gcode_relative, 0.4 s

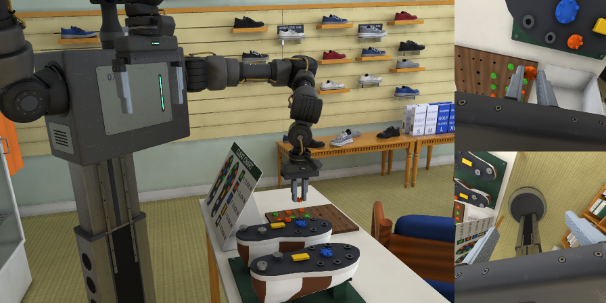R 365 -125 1356, 0 0 -100, 0 -100 0, 110. L 400 375 983, 0 0 -100, -62 -78 0, 21. Base. Camera 908 -529 1442, -64 72 -28, 76 65 -5

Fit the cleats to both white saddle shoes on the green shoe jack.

T2 G91 G1 X23.8 Y-42.5 Z-16.6 A0.0 B-0.2 C-0.5 S0.0
